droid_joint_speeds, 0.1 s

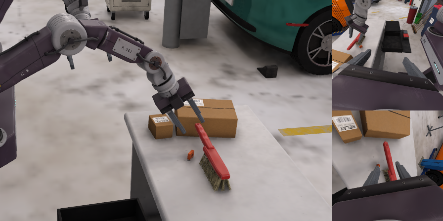R joints -9 50 70 -8 27 107, 673 -101 119, 55 3 -84, 84 -4 55, 54. L joints 28 24 109 53 83 30, 397 135 239, 9 -85 -52, -98 1 -19, 110. Torso joints 758. Camera 190 -1471 927, 25 85 -47, 97 -25 6

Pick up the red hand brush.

[-0.09, 0.16, -0.25, -0.24, 0.11, 0.24, 0.51, 0.01, -0.01, 0.01, 0.00, 0.00, -0.01, 0.00, 0.000]
